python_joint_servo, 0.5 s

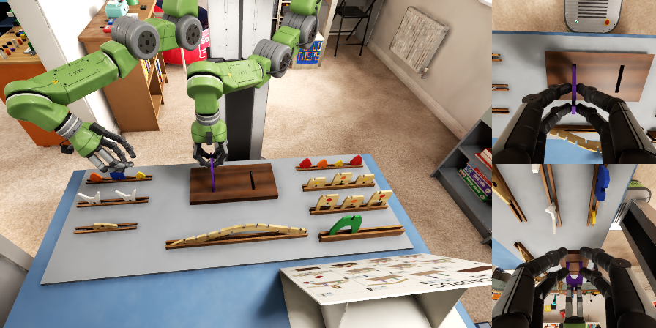R joints 41 6 81 1 151 143 -93, 451 -381 148, 1 57 -82, -100 0 0, 17, tips 18 -16 146, 18 16 146, -18 16 146, -18 -16 146. L joints -42 10 56 41 52 -137 3, 456 -137 143, 0 0 -100, 0 100 0, 3, tips 18 9 146, 18 -10 146, -18 -10 146, -18 10 146. Torso joints 754. Base. Camera 987 -115 698, -67 10 -74, 11 99 4
right.servo_j([0.723, 0.101, 1.422, 0.021, 2.637, 2.498, -1.623])
right.gripper.move(0.017)
right.move_thumb(0.018, -0.016, 0.146)
right.move_index(0.018, 0.016, 0.146)
right.move_middle(-0.018, 0.016, 0.146)
right.move_ring(-0.018, -0.016, 0.146)
left.servo_j([-0.726, 0.179, 0.972, 0.722, 0.900, -2.383, 0.053])
left.gripper.move(0.003)
left.move_thumb(0.018, 0.009, 0.146)
left.move_index(0.018, -0.010, 0.146)
left.move_middle(-0.018, -0.010, 0.146)
left.move_ring(-0.018, 0.010, 0.146)
torso.move(0.754)
base.move(0.000, 0.000, 0.000)

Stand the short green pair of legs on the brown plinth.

right.servo_j([0.723, 0.099, 1.424, 0.021, 2.636, 2.498, -1.623])
right.move_index(0.018, 0.016, 0.147)
right.move_middle(-0.018, 0.016, 0.147)
right.move_ring(-0.018, -0.016, 0.147)
left.servo_j([-0.713, 0.174, 1.049, 0.684, 0.947, -2.450, 0.113])
left.gripper.move(0.010)
left.move_thumb(0.018, 0.013, 0.146)
left.move_index(0.018, -0.014, 0.146)
left.move_middle(-0.018, -0.013, 0.146)
left.move_ring(-0.018, 0.013, 0.146)
